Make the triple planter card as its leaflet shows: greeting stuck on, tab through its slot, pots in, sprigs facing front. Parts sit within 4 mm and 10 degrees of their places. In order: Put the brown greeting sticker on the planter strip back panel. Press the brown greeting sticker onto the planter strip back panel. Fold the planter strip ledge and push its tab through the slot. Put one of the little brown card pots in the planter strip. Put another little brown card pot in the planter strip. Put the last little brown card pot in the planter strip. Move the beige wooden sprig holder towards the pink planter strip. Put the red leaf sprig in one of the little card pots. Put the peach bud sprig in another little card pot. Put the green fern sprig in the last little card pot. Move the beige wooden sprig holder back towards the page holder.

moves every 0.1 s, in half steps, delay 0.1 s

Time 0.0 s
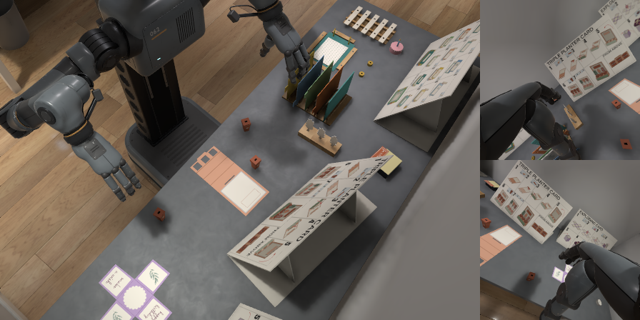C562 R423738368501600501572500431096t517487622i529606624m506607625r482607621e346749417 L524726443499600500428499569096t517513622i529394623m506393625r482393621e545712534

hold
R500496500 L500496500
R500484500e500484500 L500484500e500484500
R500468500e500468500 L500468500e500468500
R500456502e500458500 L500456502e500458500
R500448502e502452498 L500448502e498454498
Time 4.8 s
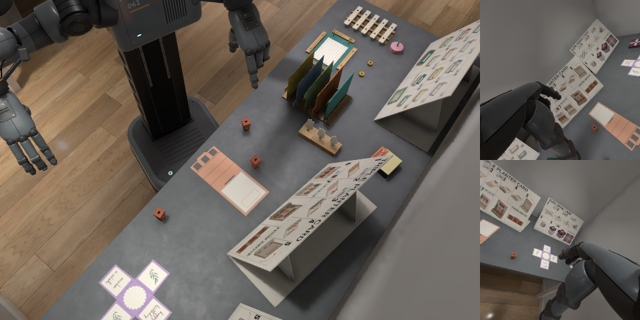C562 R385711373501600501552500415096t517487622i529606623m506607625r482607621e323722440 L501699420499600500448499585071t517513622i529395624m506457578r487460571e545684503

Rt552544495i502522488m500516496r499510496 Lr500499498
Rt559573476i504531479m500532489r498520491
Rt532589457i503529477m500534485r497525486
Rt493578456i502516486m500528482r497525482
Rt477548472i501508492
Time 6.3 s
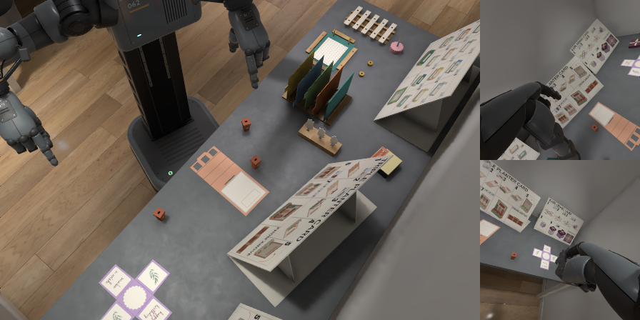C562 R385711373501600501552500415000t537580593i529609622m506540567r487537562e323722440 L501699420499600500448499585071t517513622i529395624m506456575r487460567e545684503

R518512496500492500500t499499501 L522518498500498500500t500491502i499514502
R534526493500482502500 L542532497500496500500t500489501i499516497
R552538487502474502500 L562548495500494500500t500488500i499513492
R562546483502468500500 L576560495500492500500t500489495i499512486
R566552483500466500500 L582566493500492500500t500487488i499511487
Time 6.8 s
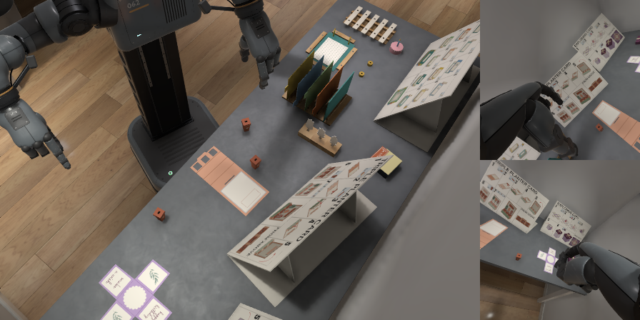C562 R391716371500600501562501422000t535577595i529608623m506540564r487538560e323721438 L509705419499600500446499584050t517501624i527414621m506456575r487460567e548688507

R570554483500464502500 L584566493500492500500t500487485i499510492
R570554481502464500500 L584566493498492500500t500489488i500503497
R570554481502464500500 L584568493498492498500t500491494i500504500
R568554483500464500500 L584568491500492498500t500499501i500504499
R566554481500464500500e533488459 L584568491500492500500t500502500i500501500
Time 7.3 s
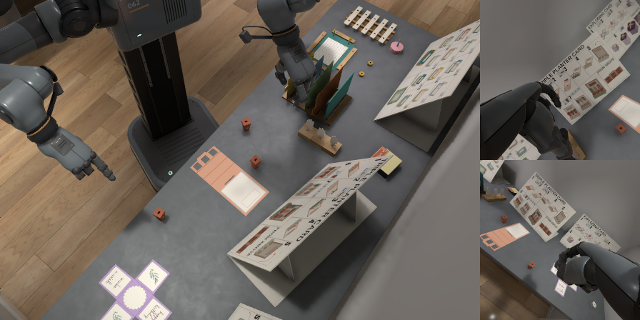C562 R410730366498600502584503446000t535577595i529608623m506540564r487538560e327713432 L532724417500600500439500579025t517483608i526426609m506456575r487460567e552696518

R566554479500464500500e543522449 L584566491498492500500t500499499i500502499
R568554479500464500500e553548445 L584566493498492498500t501492497i500506498m500500498r500500498
R572554481500464500500e563556445 L584566493500492498500t500497499i500500501m500500501r500501500
R574552481500464500500 L584566493500492500500t500497500i500503500m500500499r500500499
R572554481500464500500 L584568493498492500500t499501501i500497502m500500501r500500501
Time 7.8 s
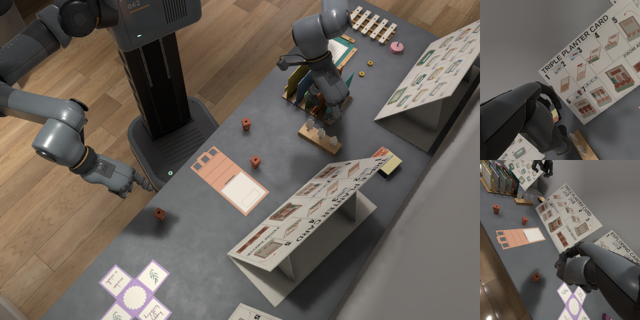C562 R429745361495600502597505478000t535577595i529608623m506540564r487538560e340719418 L555742415500600500433500575017t518478607i526432608m506456574r487460566e554703522

R568552481498464500500 L584566493498492498500i500498500
R568552481498464500500 L584566493500492498500t500501500
R568552483498466502500 L584568493500492500500
R562550483500468502500 L584566491498492500500
R554542485500472500500 L582566493498490498500
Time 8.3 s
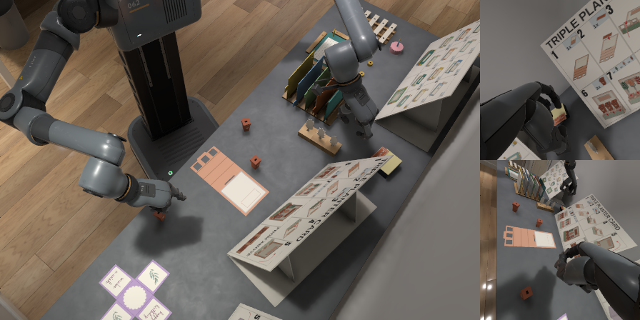C562 R448761356494600500599506512000t535577595i529608623m506540564r487538560e362729407 L579761413500600500428500569020t517479608i526429609m506456575r487460567e554710520

R540532489498478500500 L582566491498490498500
R526520492498486500500 L576562491498492498500
R512508498 L562552493498494498500
R502502500500498500500 L548546495498494498500
L530538497
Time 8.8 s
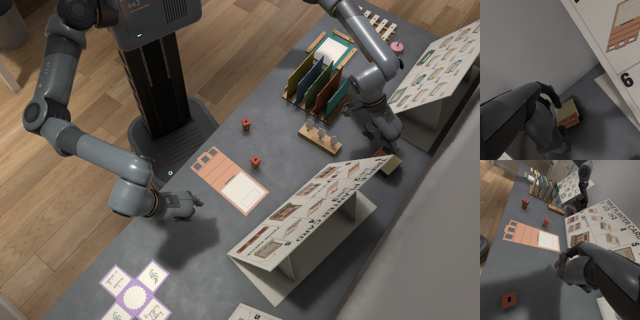C562 R458768353493600498595507530000t535577595i529608623m506540564r487538560e375731404 L600778411501600499423501564020t517479607i526429609m506456575r487460567e551719511

L514530498
L504516498500500500500
hold
L500498500
hold
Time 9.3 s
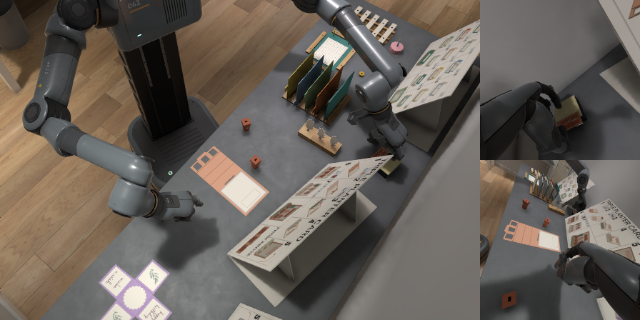C562 R458768354493600498595507530000t535577595i529608623m506540564r487538560e375731404 L605785410501600499422501562020t517479607i526429609m506456575r487460567e550722507

hold
L500516500
L500530498500498500500
R502500500 L498532498
L500524498
L500518498
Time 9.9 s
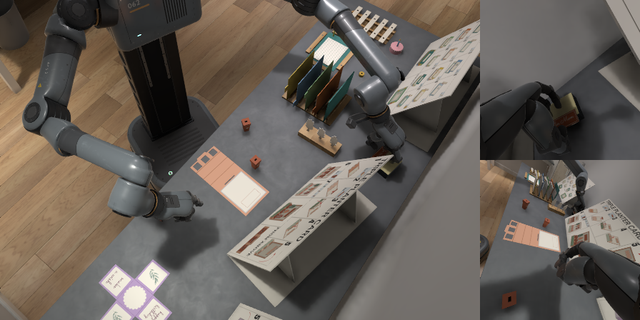C562 R458768353493600498595507530000t535577595i529608623m506540564r487538560e376731404 L605790410501600499421501562020t517479607i526429609m506456575r487460567e549724506

L498514500
hold
L500502500
hold
L500502500i500500501
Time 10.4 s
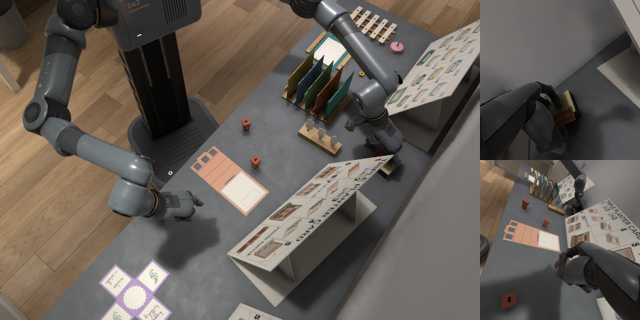C562 R458768354493600498595507530000t535577595i529608623m506540564r487538560e376731404 L604793410501600499421502562020t517479607i526428608m506456575r487460567e548725505

Lt500497500i500502501
Lt500495500i500504501
R498500500 L498502500i500505500
hold
R500498500 Lt500503500i499505500
L500502500i499505500
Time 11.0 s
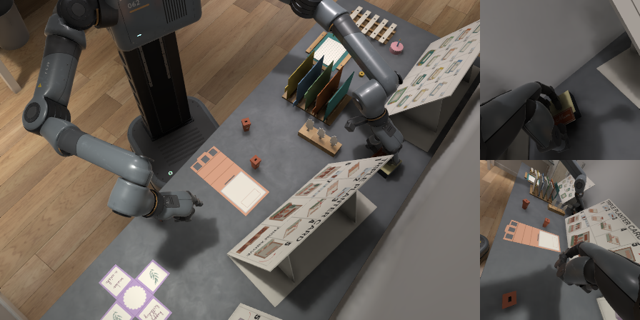C562 R458768354493600498595507530000t535577595i529608623m506540564r487538560e375731404 L604793410501600499421502562014t517475608i526432609m506456575r487460567e548725505

R500500500 Lt500503500
Li499505500
R502500500 L500502502i499505500
hold
Li499505500
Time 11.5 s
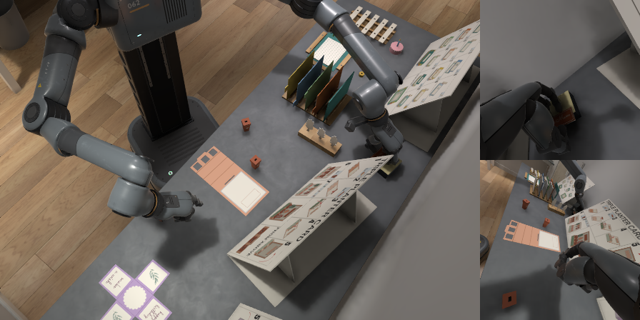C562 R458768354493600498595507530000t535577595i529608623m506540564r487538560e376731404 L604793410501600499421502562014t517478608i525438609m506456575r487460567e548725505

L500502502t500498499i500501499
Lt501496499i500503498m500500497r500500497
hold
Lt500497500i500504499m500500497r500500497
Lm500500497r500500497
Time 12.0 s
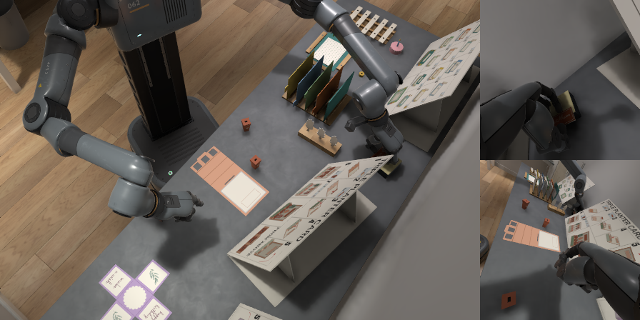C562 R458768354493600498595507530000t535577595i529608623m506540564r487538560e376731404 L604793410501600499421502562011t518475607i525439609m506456572r487460564e548725505

L500502502500498500500m500500497r500500497
Lm500500497r500500497
L502502502500500500500m500500497r500500497
hold
Lm500500497r500499498
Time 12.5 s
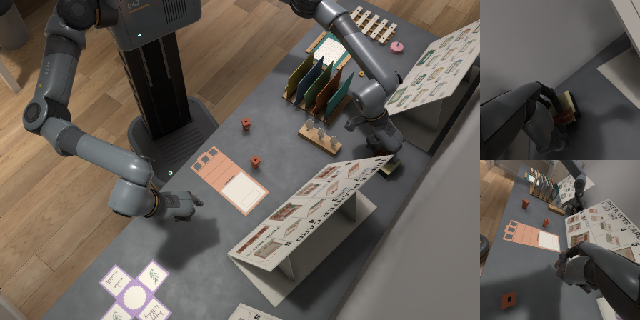C562 R458768354493600498595507530000t535577595i529608623m506540564r487538560e376731404 L604792410501600499421502561011t517474608i525438609m506456568r487460560e548725505

L500498500
L500490500
L502480502
L502468502
L498456500
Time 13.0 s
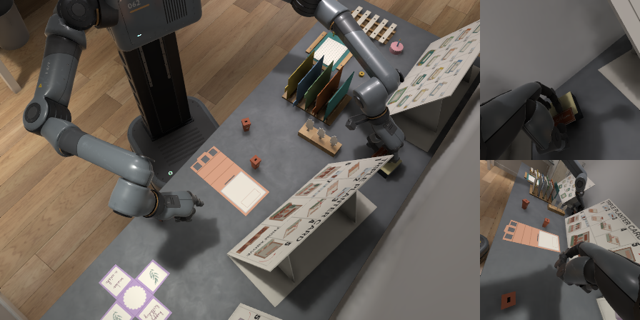C562 R458768353493600498595507530000t535577595i529608623m506540564r487538560e376731404 L605790410501600499421502561011t517475608i525438610m506456565r487459558e549724505

L498438498
L494422498
L468420495
L438432493500498500500
L414460489
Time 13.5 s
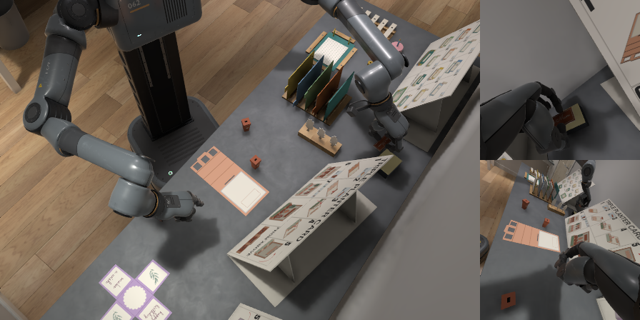C562 R458768354493600498595507530000t535577595i529608623m506540564r487538560e376731404 L600772409501600498421502561011t517475608i525438610m506456565r487459558e551717509

L400486486
L392498484502498500500
R500500500 L394500482
L392500480500498502500
L392500478
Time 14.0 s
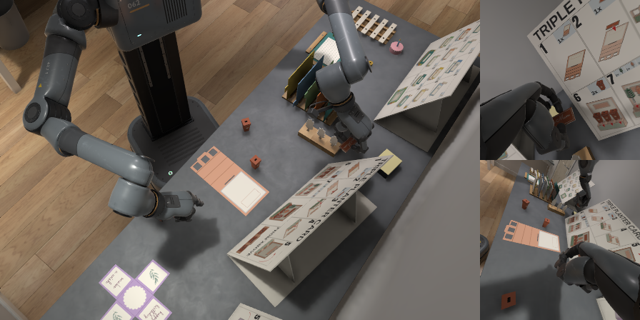C562 R458768354493600498595507530000t535577595i529608623m506540564r487538560e376731404 L572768405502600499420502560011t517475608i525438610m506456565r487459558e552712511

L396500476500498500500
L397500470500498500500
L399500464
L399500460502498502500
L403500458
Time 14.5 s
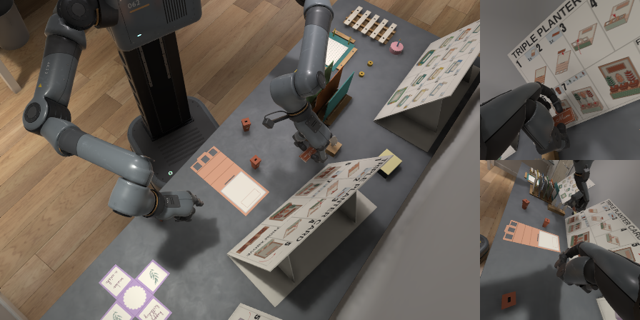C562 R458768354493600498595507530000t535577595i529608623m506540564r487538560e376731404 L544768397501600498419502558011t517475608i525438610m506456565r487459558e549712501

L403500454500498500500
L403500450e453510429
L407500448500498500500e447512431
L411510448500496500500
L415526451
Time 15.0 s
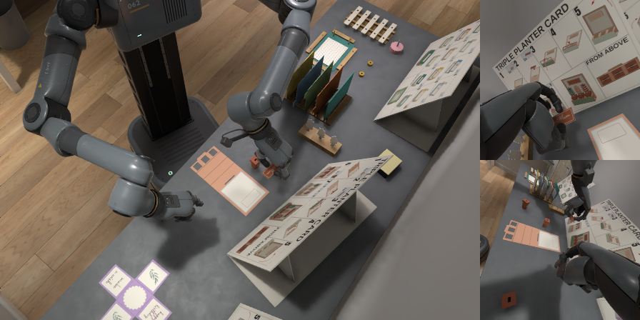C562 R458768354493600498595507530000t535577595i529608623m506540564r487538560e376732404 L518768384501600499417501556011t517475608i525438610m506456565r487459558e537714483

L437558465
L466584481
L488598494
L498592500
L500572502
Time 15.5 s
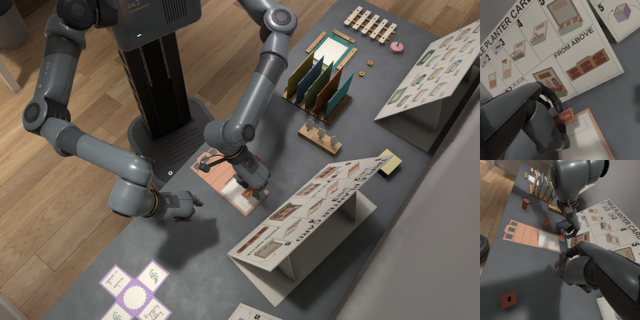C562 R458768354493600498595507530000t535577595i529608623m506540564r487538560e376731404 L506788378501600500417501556011t517475608i525438610m506456565r487459558e524722472

L500548500
L500524500
hold
hold
hold
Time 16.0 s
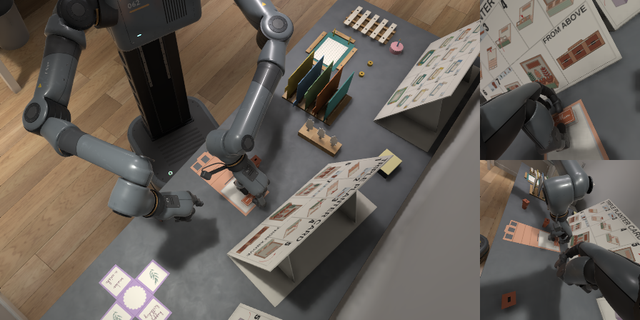C562 R458768354493600498595507530000t535577595i529608623m506540564r487538560e376731404 L506797378501600499417502556011t517475608i525438610m506456565r487459558e522726472

hold
L500500500
L500504500500498500500
L502508502500496500500
L502508502
L500506500
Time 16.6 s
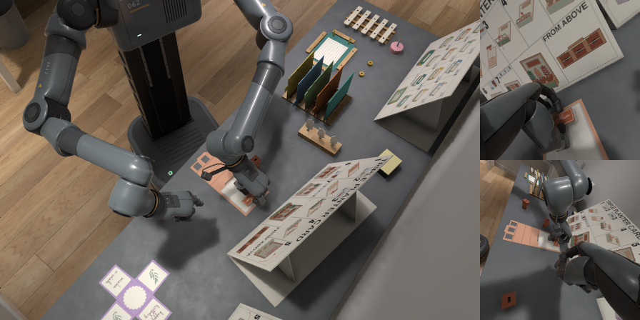C562 R458768354493600498595507530000t535577595i529608623m506540564r487538560e376731404 L506798378501600499416502554011t517475608i525438610m506456565r487459558e522727471

L500504500
L500504500
hold
L500504500
L500504500
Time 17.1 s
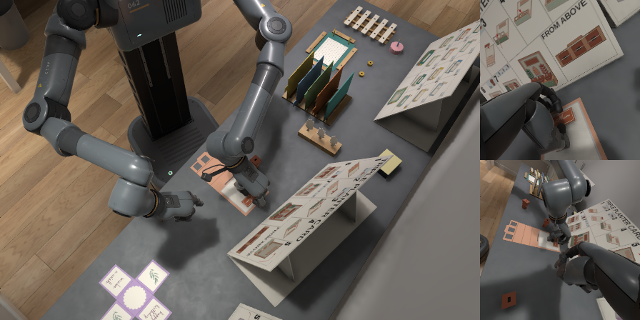C562 R458768354493600498595507530000t535577595i529608623m506540564r487538560e376731404 L506799378501600499416502554011t517475608i525438610m506456565r487459558e521727471

L500504500
L500500500
hold
hold
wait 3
L500498500
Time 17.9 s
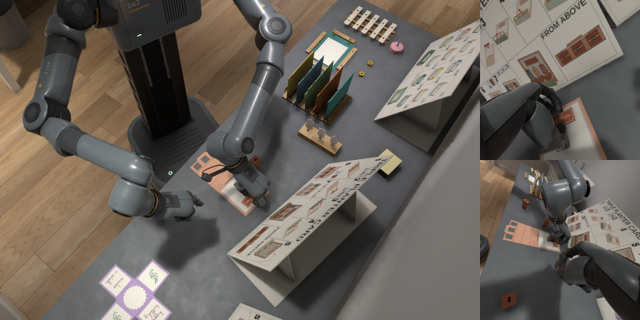C562 R458768354493600498595507530000t535577595i529608623m506540564r487538560e376731404 L506799378501600499416502554011t517475608i525438610m506456565r487459558e521728471

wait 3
Li500503499
Lt500500499i500501500
Lt500501500i500499500
Lt500502500i500498500
Lt500503501i500497500
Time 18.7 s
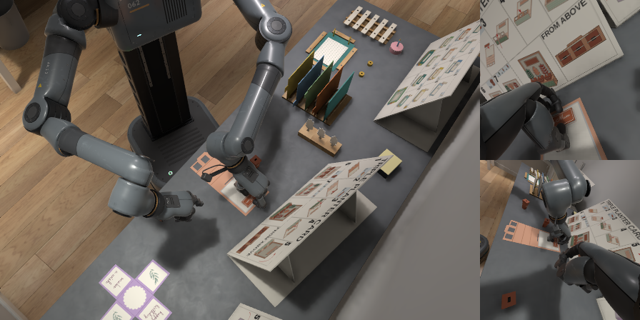C562 R458768354493600498595507530000t535577595i529608623m506540564r487538560e376731404 L506799378501600499416502554011t517475608i525438610m506456565r487459558e521727471

Lt500504500i501493499m500500504r500501503
Lt500501500m500500506r500501506
Lt500499499m500500506
Lt500498500m500500506r500500505
Lr500500503
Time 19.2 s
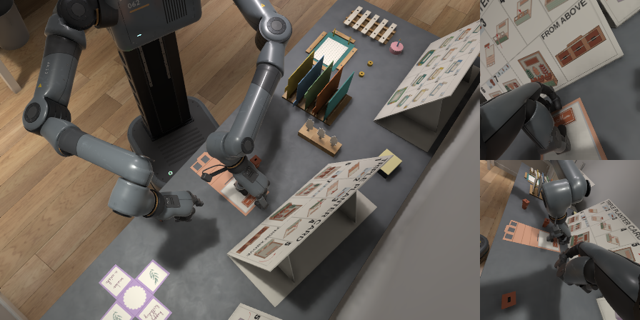C562 R458768354493600498595507530000t535577595i529608623m506540564r487538560e376731404 L506799378501600499416502554017t517477607i526431609m506456571r487460564e521727471

hold
Lr500500501
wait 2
R516508508 L498484504
R532520517 L492470510
R548530525 L476476526500498502500
